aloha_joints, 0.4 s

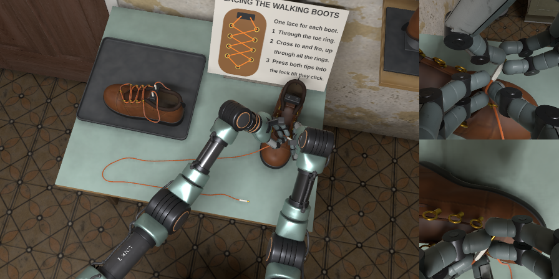R joints 64 -6 63 5 -107 163, 721 -155 873, 34 15 -93, -85 -37 -37, 0, tips 0 -7 129, 12 5 130, -12 6 130. L joints 72 -20 37 26 -82 34, 720 -114 885, 25 -63 -73, -96 -26 -9, 0, tips 0 7 146, 12 -7 147, -12 -7 147. Torso joints 491. Base. Camera 168 -48 2144, 35 11 -93, 32 -95 1
[1.263, -0.351, 0.647, 0.457, -1.426, 0.591, 0.00, 0.000, 0.007, 0.146, 0.012, -0.007, 0.147, -0.012, -0.007, 0.147, 1.113, -0.098, 1.108, 0.086, -1.861, 2.850, 0.00, 0.000, -0.007, 0.129, 0.012, 0.005, 0.130, -0.012, 0.006, 0.130, 0.491, 0.000, 0.000, 0.000]

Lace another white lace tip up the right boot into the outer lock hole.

[1.263, -0.351, 0.647, 0.457, -1.426, 0.591, 0.00, 0.000, 0.002, 0.145, 0.012, -0.002, 0.147, -0.012, -0.002, 0.146, 1.113, -0.097, 1.107, 0.087, -1.861, 2.850, 0.02, 0.000, -0.011, 0.129, 0.012, 0.009, 0.130, -0.012, 0.011, 0.131, 0.491, 0.000, 0.000, 0.000]
